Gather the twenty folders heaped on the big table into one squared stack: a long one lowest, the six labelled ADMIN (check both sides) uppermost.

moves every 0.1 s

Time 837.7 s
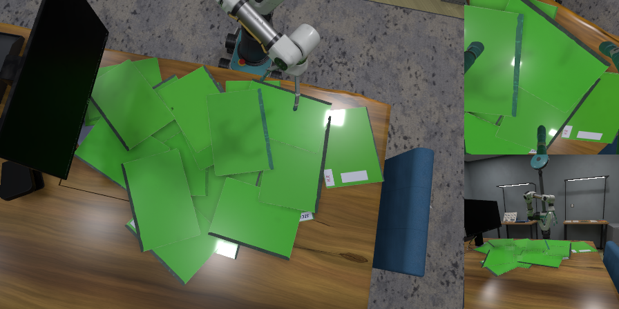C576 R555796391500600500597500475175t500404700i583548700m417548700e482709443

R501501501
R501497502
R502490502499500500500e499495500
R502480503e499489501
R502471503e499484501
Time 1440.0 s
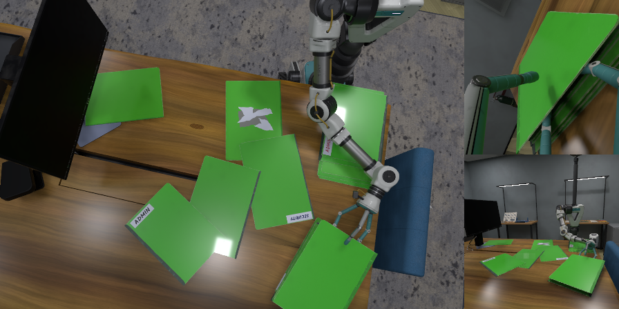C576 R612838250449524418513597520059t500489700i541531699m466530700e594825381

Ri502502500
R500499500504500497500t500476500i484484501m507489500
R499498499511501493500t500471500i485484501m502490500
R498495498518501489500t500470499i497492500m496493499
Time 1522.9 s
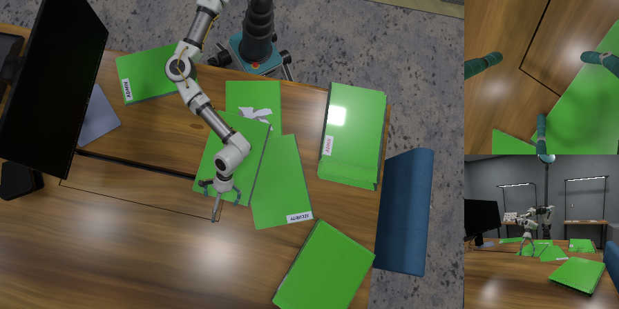C576 R490848284487588455526547584126t500431699i560535699m439534700e458783400

Rm501503500
hold
hold
R504499513i499502500
R508497525499500499500
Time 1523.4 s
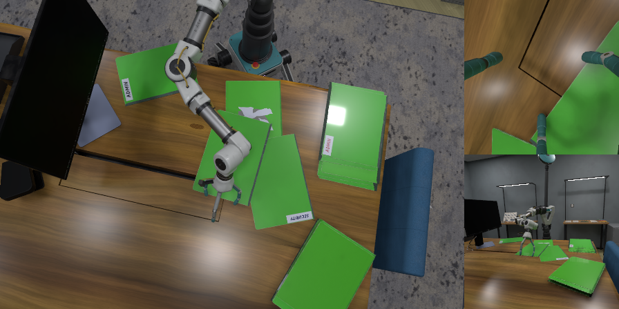C576 R490847285487588455526547585126t500431699i561536699m440535700e457783400

R510497536499500498500m500503499
R511497541i499501500
R512497542i500499500m499499499
R513497542500500499500m499498500
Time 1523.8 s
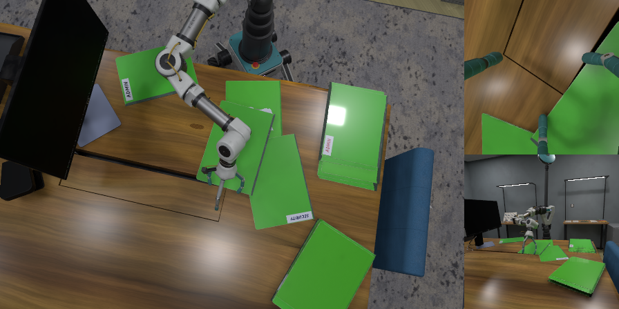C576 R494847297488588454526547584127t500431699i560536699m440537699e448782406

R513497543i500499500
R513498543500500498500
R513499543
R513500542
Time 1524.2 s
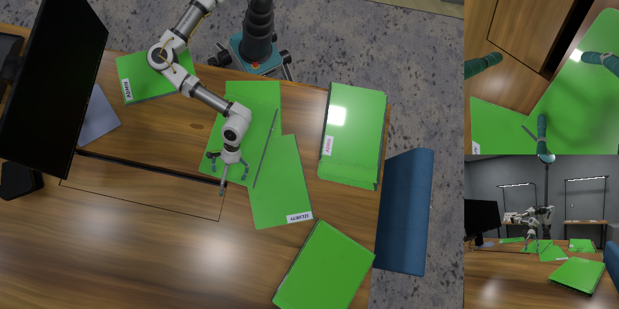C576 R498846311490588453527548584126t500431699i560535699m440535699e441780410

R514501543i500500501
R514501542501500501500
R514501543501500502500
R515500542501500502500
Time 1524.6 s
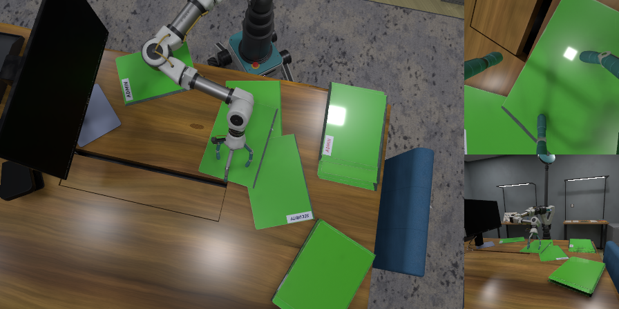C576 R502846325489588454527547584125t500431699i560533700m440535699e437779414

R515500542501500502500i500502500
R514500542i500502500
R514500542501500501500
R513500542m501501500
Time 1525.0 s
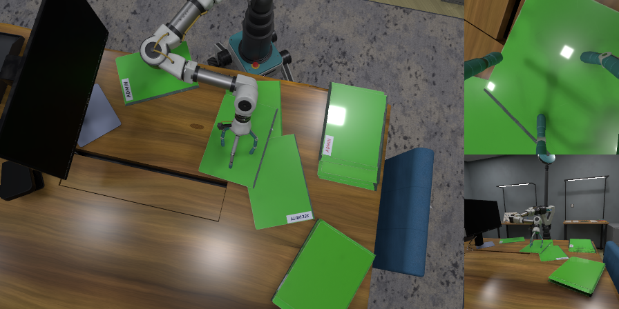C576 R507845339488588454526547584125t500431699i560535700m439534699e435779415

R512500538i501501499
R510498532
R507490522
R508481514499498501500
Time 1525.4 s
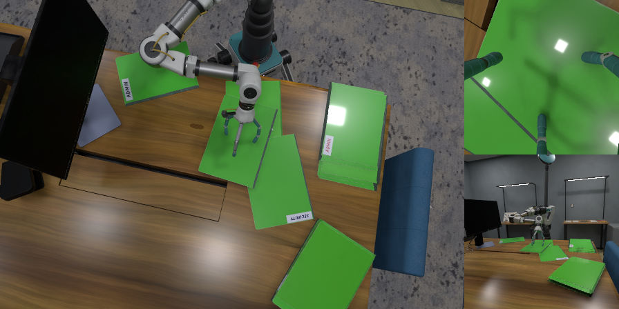C576 R510845350487588455526547584126t500431699i561535699m440535699e434779416

R523478511494494502500i500499500
R542482512488490504500e522514484
R560492514482486504500
R571499514478484504500i499500500
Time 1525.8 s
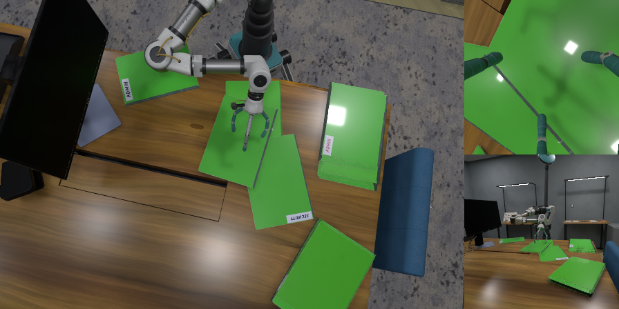C576 R522838353489582444516557581126t500431699i561535699m440535699e440783412

R577505515475483503500
R578507515474482502500
R577508515475482500500
R572507515476483499500
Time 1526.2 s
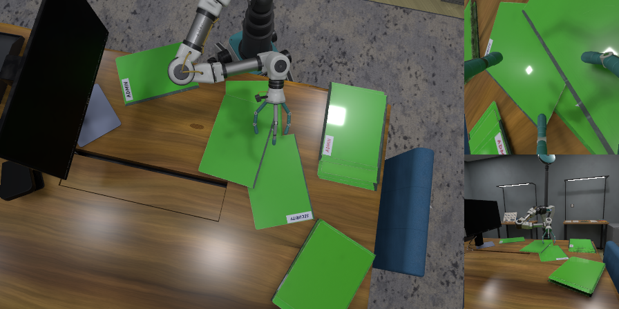C576 R548839356501563422499578563126t500431699i560535699m440535699e458798406

R560506513480485498500
R545504510484489498500e524514497
R527502506490493499500e512505497
R513501503
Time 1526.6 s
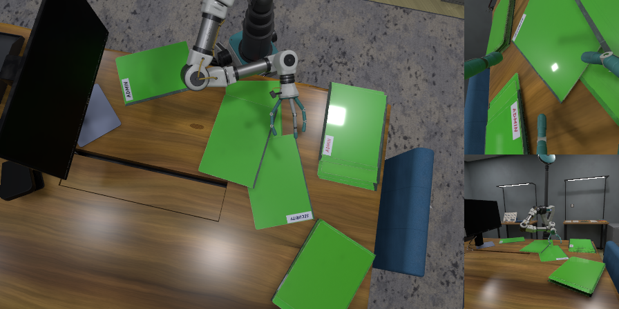C576 R566839359513546412493589546126t500431699i560535699m440535699e468806405

hold
hold
hold
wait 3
R500501500
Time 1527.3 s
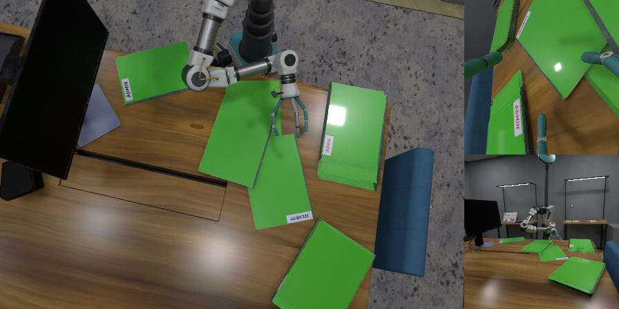C576 R567839359514545412493589545126t500431699i560535699m440535699e469806405

hold
hold
hold
hold
B496503497
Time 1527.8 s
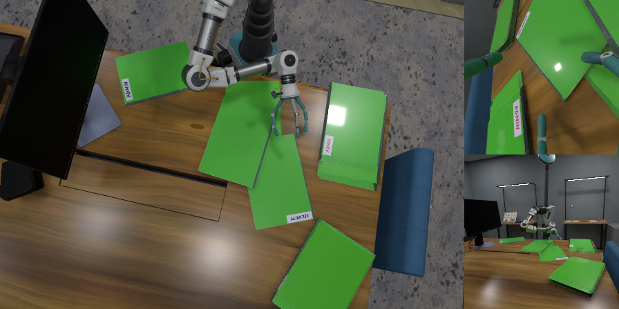C576 R567839358514545412493589545126t500431699i560535699m440535699e468806405

B490509492
R501499503 B483517486
B477524480
R503499503500500500500 B471529475
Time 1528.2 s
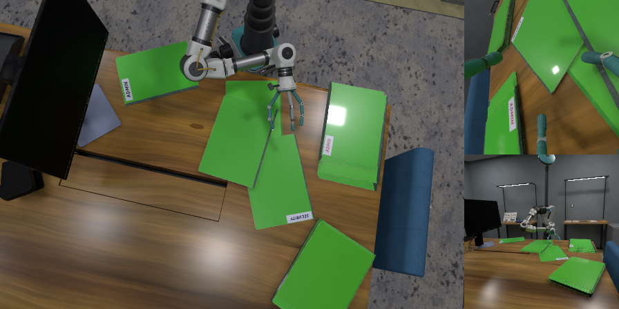C576 R562839368510545411495589545126t500431699i560535699m440535699e467806417

B466534470
B461538466
B457542463
B455545461
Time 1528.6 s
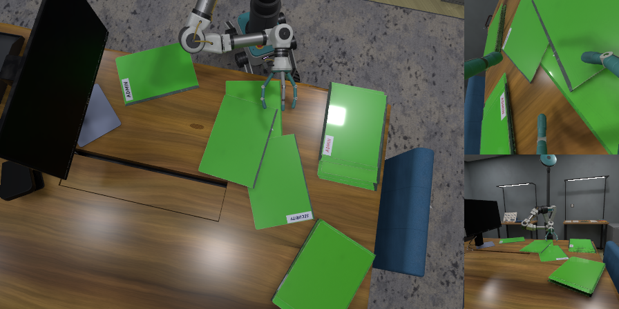C576 R553839390500545411500589545126t500431699i560535699m440535699e464806447

B453547459
B452548458
B453548458
B454547459
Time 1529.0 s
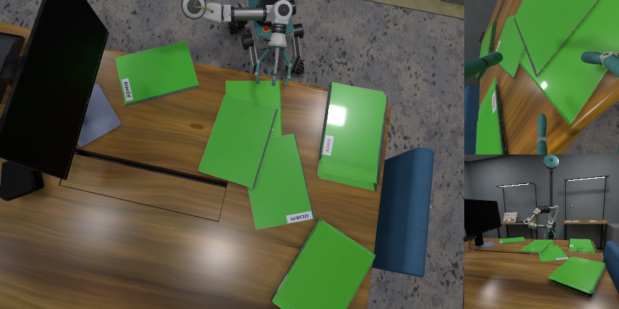C576 R546839418489545412506589545126t500431699i560535699m440535699e465806486

B456545461
R500501501 B458542463
B462538467
B467533471
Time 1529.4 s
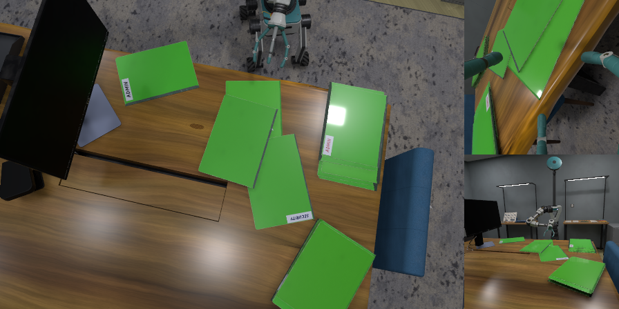C576 R543839442479545413511589544126t500431699i560535699m440535699e469806519

R500501500 B472527476
B478521481
B484515486
B491509492
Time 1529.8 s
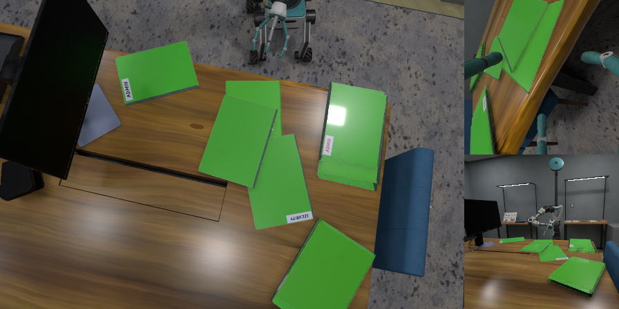C576 R542839454475545415513589544126t500431699i560535699m440535699e473805538

hold
hold
R489498496502502499500 B500500500
R477494492504503499500
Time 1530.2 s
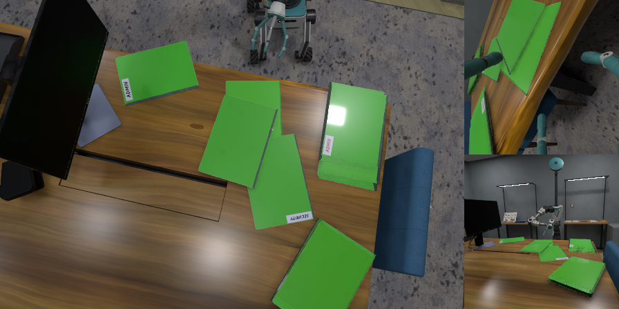C576 R540839453474547416514588544126t500431699i560535699m440535699e473805539

R461489485507505498500
R449487479510507497500
R439485475512509496500
R435483474512509495500
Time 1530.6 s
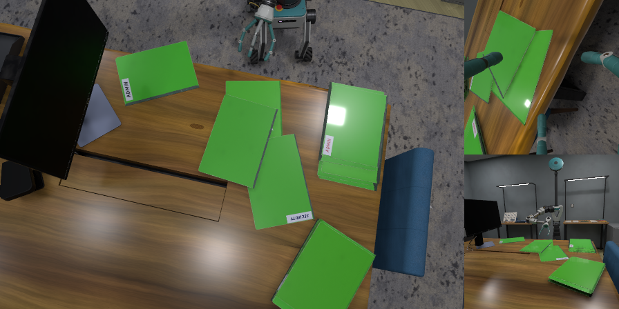C576 R522836446469557424521582553126t500431699i560535699m440535699e465797542

R434483474512509494500
R433483473512509494500
R433483473512510494500
R433483473512510494500e487470504
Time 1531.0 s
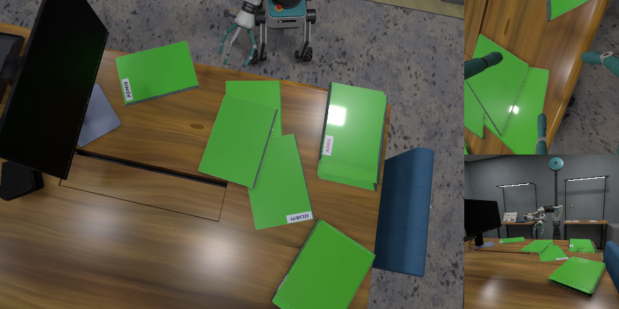C576 R499831437466569436533572561126t500431699i560535699m440535699e458786546

R432483473511509493500
R432483473511509493500
R432484473511509492500
R433484473511509492500
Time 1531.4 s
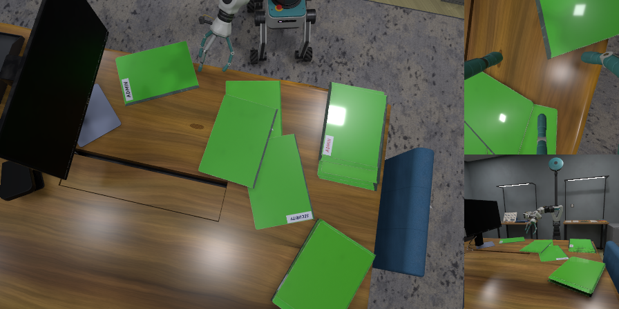C576 R475826429466580450545560566126t500431699i560535699m440535699e456778545

R435484474510509493500
R439485476509509493500
R450488481507507494500
R463491486505505496500
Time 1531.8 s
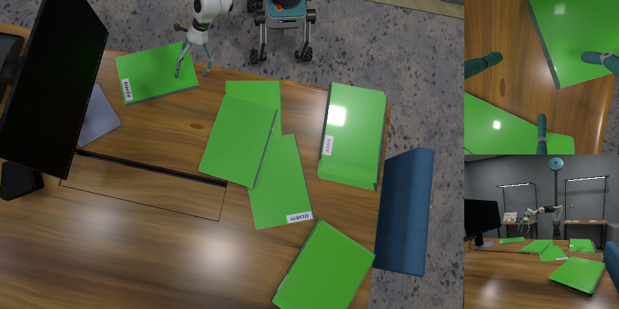C576 R456822421469587462556549567126t500431699i560535699m440535699e460774539

R478494493503503498500
hold
hold
hold
hold
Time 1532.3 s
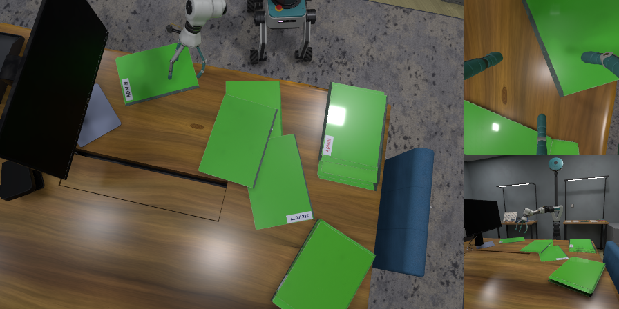C576 R452821420469588465558547567126t500431699i560535699m440535699e462773536

hold
hold
hold
B504496504
B511489511
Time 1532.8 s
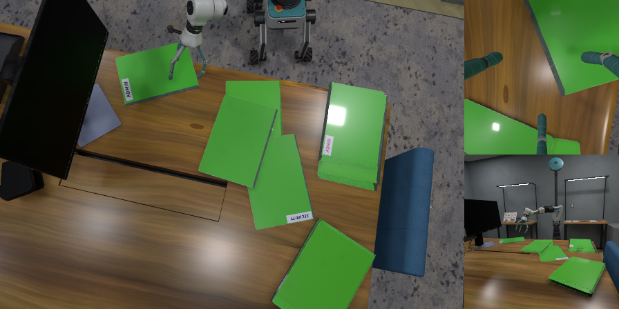C576 R453821418469588464557547567126t500431699i560535699m440535699e461773535

B518481519
B525473527
B532467534
B538462539
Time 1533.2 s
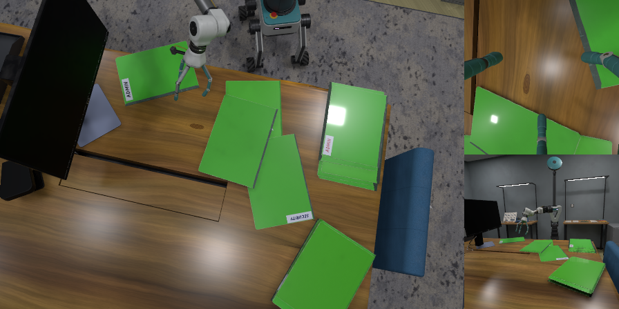C576 R459821394473588462551547572126t500431699i560535699m440535699e458773514

B542459543
B545456546
B547455548
B548455548
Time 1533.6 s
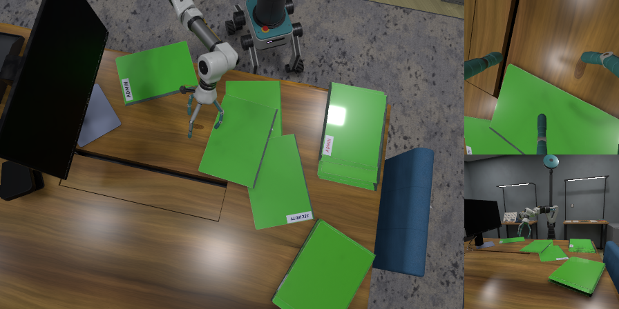C576 R473822356479588458540547579126t500431699i560535699m440535699e455773476

B546456547
B544458545
B540461541
B535466536
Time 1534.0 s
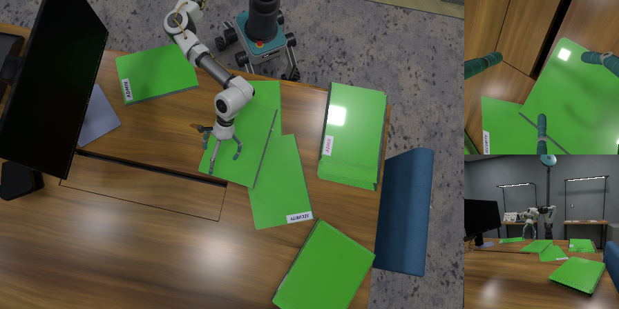C576 R491822323484588456529547583126t500431699i560535699m440535699e457773439

B528471530
B522478523
B514485516
B506493508
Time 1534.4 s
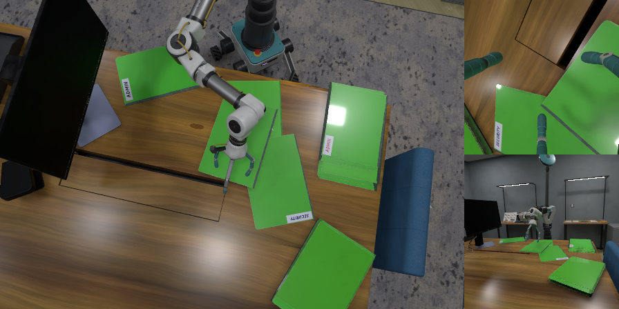C576 R502822309487588455524547585126t500431699i560535699m440535699e461773419

hold
hold
hold
hold
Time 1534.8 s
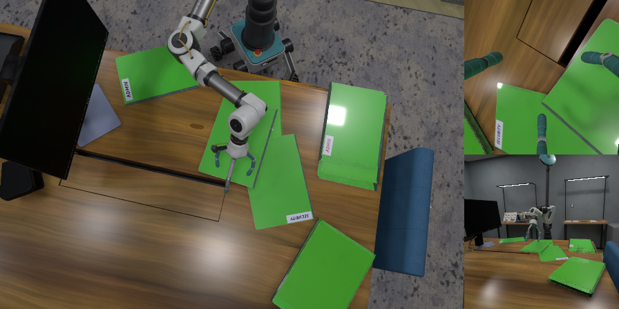C576 R502821309487588455524547585126t500431699i560535699m440535699e461773418

hold
hold
hold
hold
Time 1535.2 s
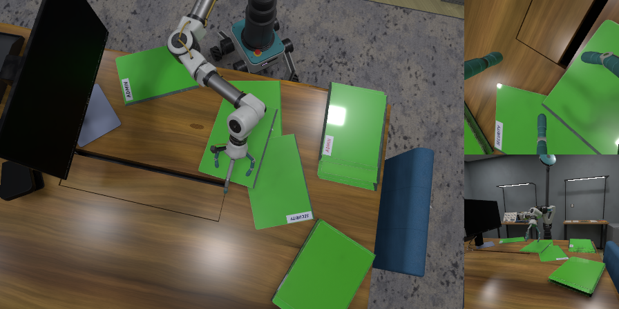C576 R501821309487588455524547585126t500431699i560535699m440535699e461773418

R501512495
R502526487
R504541479
R504548475
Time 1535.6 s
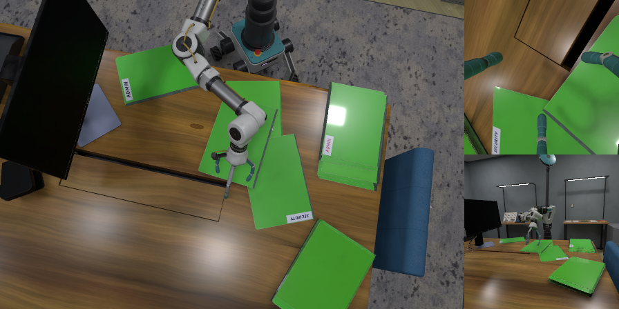C576 R502830304487589455524546585126t500431699i560535699m440535699e465776417

R503546479499500500500
R502540485499501499500
R501531492498502499500
R500523497499503498500
